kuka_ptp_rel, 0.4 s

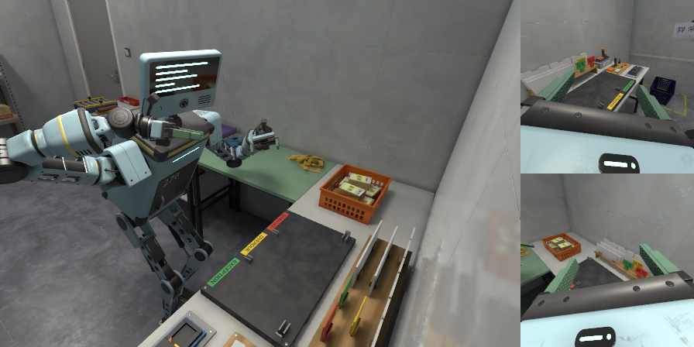R joints 49 117 22 136 -83 28 27, 401 -221 573, 85 50 -17, 52 -79 32, 110. L joints 29 42 27 132 -68 66 -47, 404 261 346, 45 -89 -7, -86 -41 -28, 110. Torso joints 418. Base. Camera 896 -856 885, -36 80 -48, 90 44 4

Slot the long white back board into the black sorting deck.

R: PTP_REL {A1 0.60, A2 -0.41, A3 -0.11, A4 0.18, A5 0.27, A6 0.45, A7 -0.24}
L: PTP_REL {A1 -0.17, A2 -0.01, A3 0.28, A4 0.38, A5 0.02, A6 -0.03, A7 0.20}
SET_base({forward 113.4, left 20.6, turn_left -13.81})
